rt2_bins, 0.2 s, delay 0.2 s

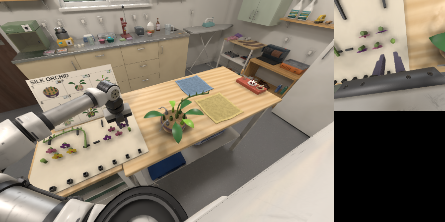R 691 -11 104, 5 -1 -100, 1 -100 1, 24. Base. Camera 242 -36 607, 62 -31 -72, -45 -89 0

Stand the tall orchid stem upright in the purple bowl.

0 142 172 122 127 169 127 200 128 128 128
